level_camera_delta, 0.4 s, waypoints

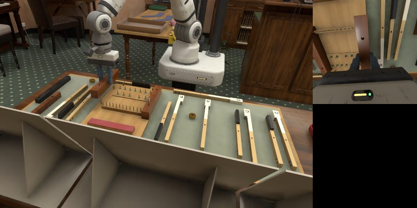R -185 425 803, 3 100 -3, -97 3 24, 28. Base. Camera 529, 2 55 83, 100 -4 0

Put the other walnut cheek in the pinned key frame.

R500509499503500502472
